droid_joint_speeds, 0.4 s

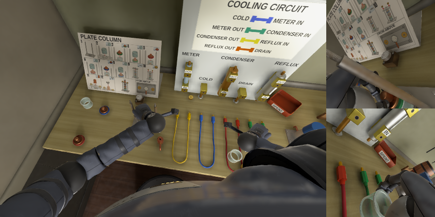R joints -37 49 -10 110 -19 -79 103, 246 -514 45, -7 -30 -95, 45 -86 24, 49, tips 15 14 125, 24 77 126, 6 79 125, -10 41 58, -21 41 52. L joints 28 6 -73 88 -17 -91 81, 470 -20 82, 12 13 -98, -97 -21 -14, 4, tips 14 -34 124, 24 -59 126, 6 -48 125, -10 -43 56, -22 -42 51. Torso joints 859. Base. Head -15 60. Camera 115 -18 754, 49 -13 -86, -27 -96 0

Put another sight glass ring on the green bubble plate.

[0.00, 0.00, 0.00, 0.00, 0.00, 0.00, 0.00, 0.65, 0.000, 0.000, 0.000, 0.000, 0.000, 0.000, 0.000, 0.000, 0.000, -0.001, 0.006, -0.006, -0.001, 0.002, -0.004, 0.00, 0.00, 0.00, 0.00, 0.00, -0.01, -0.01, 0.87, -0.005, 0.031, 0.006, 0.005, -0.032, 0.007, 0.000, -0.014, 0.003, 0.000, 0.000, 0.000, 0.000, 0.000, 0.000, 0.000, 0.000, 0.000, 0.000, 0.00, 0.00]
